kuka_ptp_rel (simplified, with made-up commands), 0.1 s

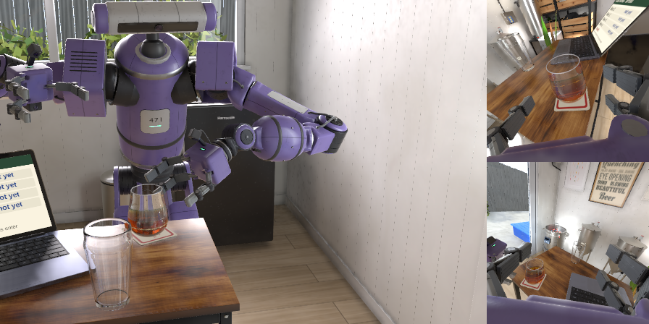R joints -18 78 64 144 -104 26 26, 491 -241 1206, 85 51 -16, 51 -86 -2, 128. L joints 56 67 -34 133 -126 35 16, 532 -13 981, 46 -79 -40, -87 -50 0, 128. Torso joints 396. Camera 1777 -131 1468, -92 22 -31, 23 97 1

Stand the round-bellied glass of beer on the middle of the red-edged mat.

L: PTP_REL {A1 0.58, A2 3.44, A3 1.38, A4 1.50, A5 3.79, A6 0.96, A7 0.12}
